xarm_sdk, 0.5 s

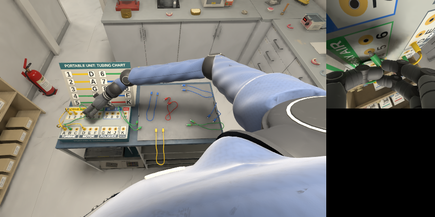R 737 179 93, 12 80 -58, -81 42 41, 0, tips 0 -7 159, 15 10 160, -15 3 160. Base. Head -25 58. Camera 119 -34 901, 47 -22 -85, -43 -90 0
arm.set_servo_cartesian([737.3, 179.4, 92.5, 145.0, 44.6, -143.4])
arm.set_gripper_position(0)
arm.move_thumb(0.0, -7.3, 158.7)
arm.move_index(15.2, 10.1, 160.3)
arm.move_middle(-15.2, 2.6, 159.8)
base.move(0.0, 0.0, 0.0)
head.move(-25.3, 58.3)

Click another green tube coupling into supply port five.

arm.set_servo_cartesian([739.0, 158.0, 96.4, 145.2, 44.6, -143.3])
arm.move_thumb(0.0, -4.4, 156.6)
arm.move_index(15.2, 7.4, 159.0)
arm.move_middle(-15.2, -0.2, 159.2)
head.move(-25.2, 58.2)
